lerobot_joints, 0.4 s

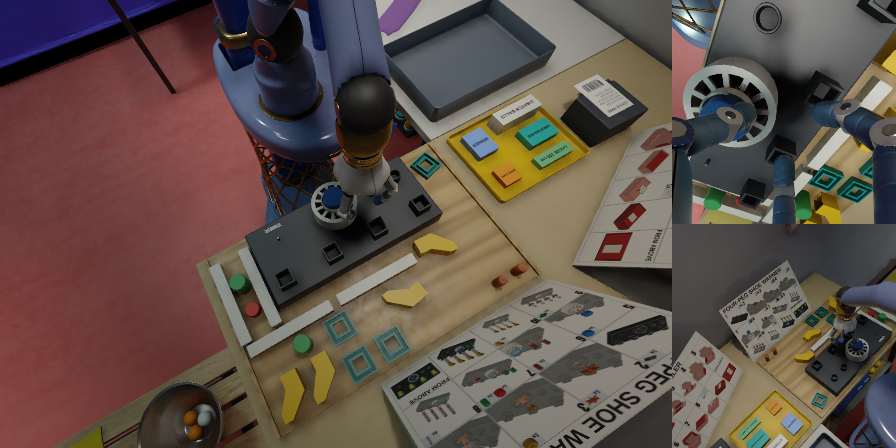R joints -41 15 -48 122 14 50 -14, 417 -13 160, -2 -1 -100, 100 -3 -2, 49, tips 0 -32 146, 29 16 147, -28 17 146. Torso joints 519. Base. Camera 670 -166 726, -37 14 -92, 48 87 -6
{"j1.pos": -41.3, "j2.pos": 15.4, "j3.pos": -48.3, "j4.pos": 121.7, "j5.pos": 14.1, "j6.pos": 50.0, "j7.pos": -13.7, "grip.pos": 35, "thumb_x.pos": 0.0, "thumb_y.pos": -32.3, "thumb_z.pos": 146.5, "index_x.pos": 28.6, "index_y.pos": 16.2, "index_z.pos": 146.6, "middle_x.pos": -28.2, "middle_y.pos": 16.7, "middle_z.pos": 146.3, "t1.pos": 519.0, "forward.pos": 0.0, "left.pos": 0.0, "turn_left.pos": 0.0}

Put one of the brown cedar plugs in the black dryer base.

{"j1.pos": -38.3, "j2.pos": 28.6, "j3.pos": -40.6, "j4.pos": 103.9, "j5.pos": 23.0, "j6.pos": 54.8, "j7.pos": -11.2, "grip.pos": 25, "thumb_x.pos": 0.0, "thumb_y.pos": -25.0, "thumb_z.pos": 146.5, "index_x.pos": 22.1, "index_y.pos": 12.2, "index_z.pos": 146.5, "middle_x.pos": -21.7, "middle_y.pos": 12.4, "middle_z.pos": 146.3, "t1.pos": 519.0, "forward.pos": 0.0, "left.pos": 0.0, "turn_left.pos": 0.0}
